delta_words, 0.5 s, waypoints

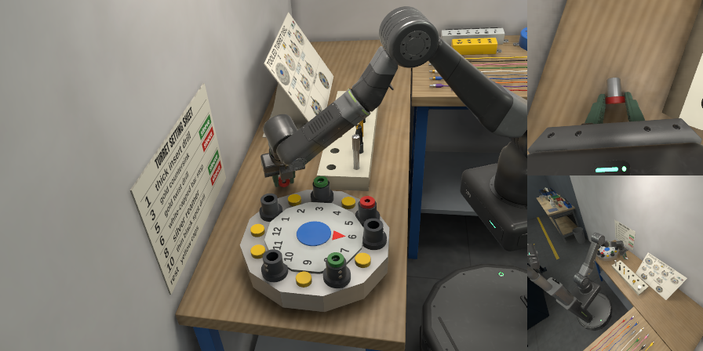R -59 864 1114, -7 93 36, 98 0 18, 33. Base. Camera 895, -8 60 80, 99 13 0

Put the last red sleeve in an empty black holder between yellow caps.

R right 1 up 13 near 3 tipnear 20 tipright 4 close 15 B500500500
